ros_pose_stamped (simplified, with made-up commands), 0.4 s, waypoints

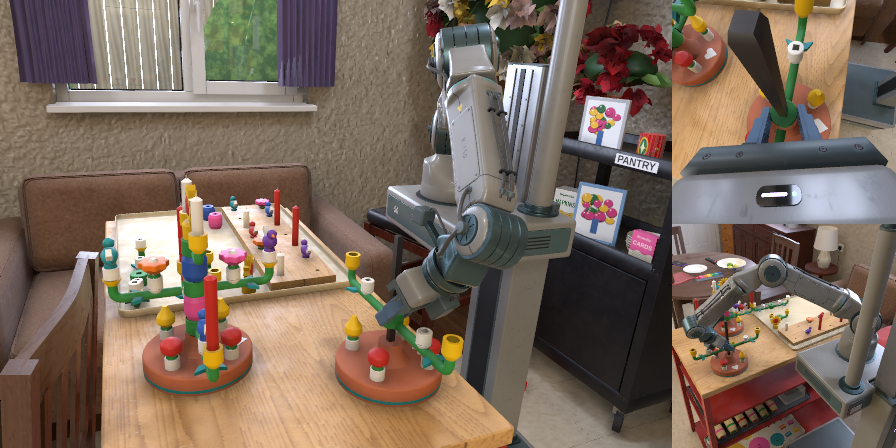R 404 419 109, 23 -61 -76, -94 -33 -3, 35. Base. Camera 741 1062 493, -33 -89 -32, -94 33 4
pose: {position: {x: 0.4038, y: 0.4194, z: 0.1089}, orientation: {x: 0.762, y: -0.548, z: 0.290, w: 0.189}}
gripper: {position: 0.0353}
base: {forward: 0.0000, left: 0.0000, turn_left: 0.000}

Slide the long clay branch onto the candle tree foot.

pose: {position: {x: 0.4052, y: 0.4213, z: 0.0802}, orientation: {x: 0.763, y: -0.547, z: 0.290, w: 0.186}}
gripper: {position: 0.0253}
